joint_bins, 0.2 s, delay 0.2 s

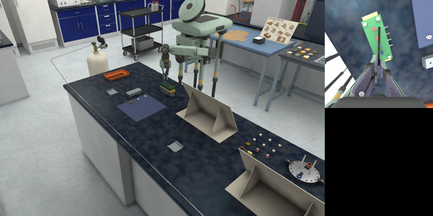R joints -90 110 68 130 61 93 66, 536 105 125, 0 0 -100, 94 -35 0, 4. Torso joints 610. Base. Camera 1719 1460 1027, -54 -63 -56, -76 65 0

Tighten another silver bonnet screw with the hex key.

128 128 127 130 128 128 39 1 128 128 128 128
